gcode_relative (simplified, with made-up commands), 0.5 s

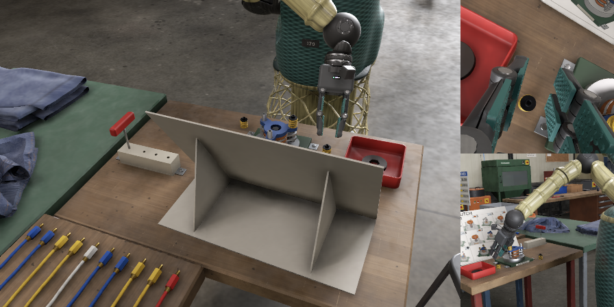R 719 171 83, 61 7 -79, 16 -99 4, 31. Camera 1534 289 658, -71 -34 -62, -38 92 -7

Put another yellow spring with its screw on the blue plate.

G91 G1 X-2.0 Y0.0 Z-1.6 A-8.4 B21.7 C24.4 S39.6
